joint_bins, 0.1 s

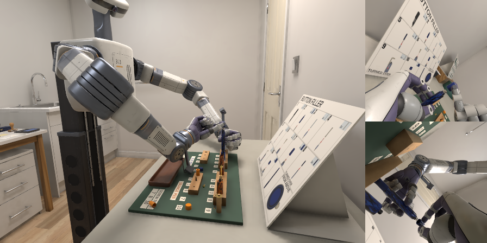R joints 74 43 -123 107 -94 -57 56, 534 -47 963, 90 27 34, -29 96 0, 1, tips 15 34 124, 16 56 126, 7 45 65, -10 42 57, -22 41 52. L joints 68 29 -111 73 40 41 120, 546 -42 898, -39 -92 0, -92 39 1, 10, tips 15 -34 125, 24 -59 125, 6 -59 125, -10 -43 56, -22 -42 51. Torso joints 695. Base. Camera 570 -825 1121, -22 96 -18, 97 22 -3

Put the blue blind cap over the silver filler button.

128 128 128 128 128 128 128 0 128 128 128 128 128 128 128 128 128 128 128 128 128 128 128 128 128 128 128 128 128 128 0 128 128 128 128 128 128 128 128 128 128 128 128 128 128 128 128 128 128 128
